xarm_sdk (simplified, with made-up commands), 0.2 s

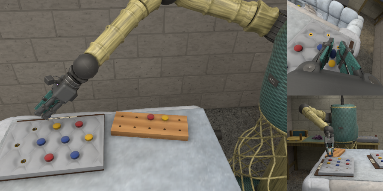R 1053 9 131, 74 18 -65, 23 -97 -1, 19. Camera 750 689 681, -7 -80 -60, -100 9 0
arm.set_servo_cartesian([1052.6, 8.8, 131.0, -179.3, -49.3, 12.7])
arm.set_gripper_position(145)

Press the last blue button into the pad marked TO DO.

arm.set_servo_cartesian([1100.1, 5.2, 114.6, -179.4, -49.6, 11.6])
arm.set_gripper_position(2)
